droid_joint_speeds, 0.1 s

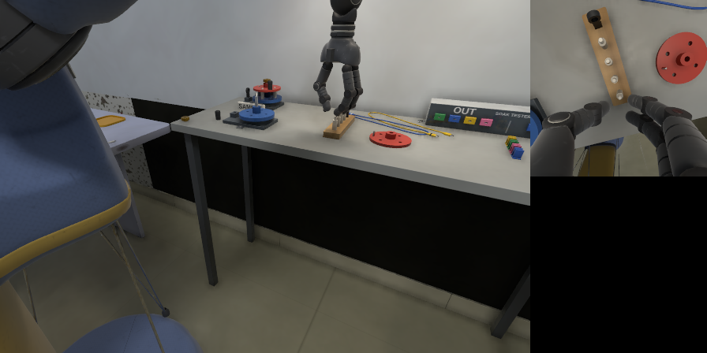R joints 126 35 -127 109 -66 22 -106, 736 -221 940, -1 0 -100, -9 -100 0, 26, tips 0 -25 176, 15 24 178, -15 23 178. Torso joints 573. Base. Camera 34 -637 1152, 62 62 -48, 70 -71 -2

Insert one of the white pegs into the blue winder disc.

[-0.12, 0.01, -0.02, 0.03, 0.06, -0.13, 0.03, 0.86, 0.000, 0.000, 0.000, 0.000, 0.004, -0.010, 0.000, -0.001, -0.010, 0.001, 0.000, 0.000, 0.00]
